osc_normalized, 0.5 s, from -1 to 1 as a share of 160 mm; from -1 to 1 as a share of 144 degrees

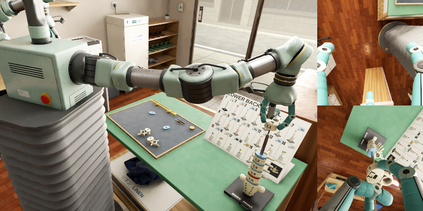R 120 -816 373, 2 -2 -100, 89 -46 3, 40, tips 0 28 102, 26 11 149, -26 12 150. L 344 293 454, 0 0 -100, 0 -100 0, 142, tips 0 82 147, 71 -41 147, -71 -41 147. Base. Camera -592 -663 778, 82 28 -49, 34 -94 3

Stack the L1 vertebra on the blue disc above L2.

[-0.002, 0.001, -0.063, -0.003, -0.001, 0.002, 0.64, 0.000, 0.000, 0.000, 0.000, 0.000, 0.000, 0.000, 0.000, 0.000, 0.000, 0.000, 0.000, 0.000, 0.000, 0.000, -1.00, 0.000, 0.000, 0.000, 0.000, 0.000, 0.000, 0.000, 0.000, 0.000, 0.000, 0.000, 0.000]
